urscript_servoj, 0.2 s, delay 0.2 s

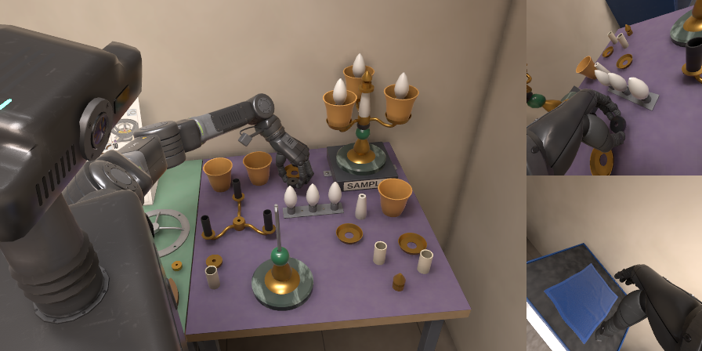R joints 18 108 19 87 107 -90 4, 339 -517 510, 0 0 -100, 100 0 0, 96, tips 15 -12 123, 21 106 124, 4 106 125, -13 107 122, -28 104 102. L joints 40 62 -37 49 107 -72 -81, 452 546 46, 0 0 -100, -64 77 0, 29, tips 15 -24 124, 25 -67 125, 6 -68 125, -10 -40 61, -21 -39 55. Torso joints 377. Base. Camera 91 -308 811, 24 74 -62, 93 -37 -8
servoj([0.3124, 1.8902, 0.3365, 1.5260, 1.8731, -1.5658, 0.0613]) # right
rq_move(0) # right
set_thumb([0.015, -0.012, 0.123]) # right
set_index([0.021, 0.106, 0.124]) # right
set_middle([0.004, 0.106, 0.125]) # right
set_ring([-0.013, 0.107, 0.122]) # right
set_little([-0.028, 0.104, 0.102]) # right
servoj([0.6988, 1.0868, -0.6413, 0.8597, 1.8603, -1.2621, -1.4090]) # left
rq_move(179) # left
set_thumb([0.015, -0.024, 0.124]) # left
set_index([0.025, -0.067, 0.125]) # left
set_middle([0.006, -0.068, 0.125]) # left
set_ring([-0.010, -0.040, 0.061]) # left
set_little([-0.021, -0.039, 0.055]) # left
set_torso([0.377])
set_base([0.000, 0.000, 0.0000])

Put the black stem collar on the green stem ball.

servoj([0.6567, 1.2901, -0.6287, 1.2438, 1.9449, -1.2739, -1.2013]) # left
rq_move(218) # left
set_thumb([0.016, -0.031, 0.123]) # left
set_index([0.024, -0.062, 0.124]) # left
set_middle([0.006, -0.065, 0.124]) # left
set_ring([-0.010, -0.041, 0.058]) # left
set_little([-0.021, -0.041, 0.052]) # left
